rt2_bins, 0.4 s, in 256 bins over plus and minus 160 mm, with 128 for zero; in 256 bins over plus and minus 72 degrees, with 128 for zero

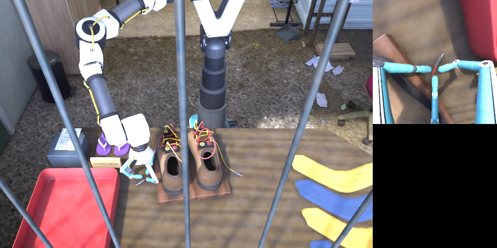R 570 -377 789, 0 0 -100, -86 -51 0, 19, tips 0 -16 168, 14 8 168, -14 8 168. Base. Camera 1298 -304 1835, -69 8 -72, 14 99 -2

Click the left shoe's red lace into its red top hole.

0 128 128 124 128 128 128 227 128 128 128 128 128 128 128 128 128 128 128 128
